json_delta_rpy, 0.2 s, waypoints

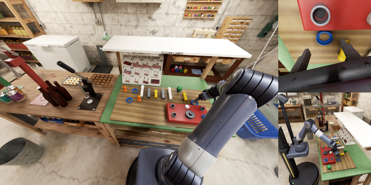R 549 -283 99, 30 7 -95, -29 96 -2, 76. Base. Camera 20 161 703, 68 8 -73, 11 -99 0

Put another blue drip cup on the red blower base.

{"arm": {"position": {"x": 12.5, "y": -0.3, "z": -20.3}, "rotation": {"roll": 1.7, "pitch": -2.0, "yaw": -2.5}}, "base": {"forward": 0.2, "left": 0.0, "turn_left": 0.0}}
